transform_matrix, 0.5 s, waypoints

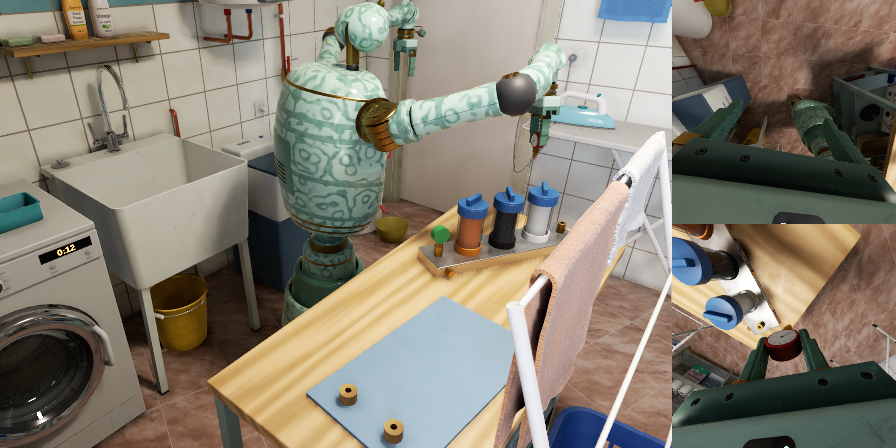R 515 -312 1104, -5 -16 -99, 28 94 -17, 42. L 482 425 1168, 0 0 -100, 0 -100 0, 110. Base. Camera -469 -1319 1539, 31 82 -47, 93 -36 -1
right matrix: -0.959 0.281 -0.049 0.515 0.285 0.944 -0.164 -0.312 0.000 -0.171 -0.985 1.104; gripper: 0.042
left matrix: 1.000 0.000 0.001 0.482 0.000 -1.000 0.001 0.425 0.001 -0.001 -1.000 1.168; gripper: 0.110
base: 0.000 0.000 0.000

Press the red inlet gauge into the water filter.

right matrix: -0.863 0.499 -0.071 0.517 0.504 0.853 -0.134 -0.337 -0.006 -0.152 -0.988 1.091; gripper: 0.034
left matrix: 1.000 0.000 0.001 0.482 0.000 -1.000 0.000 0.426 0.001 0.000 -1.000 1.168
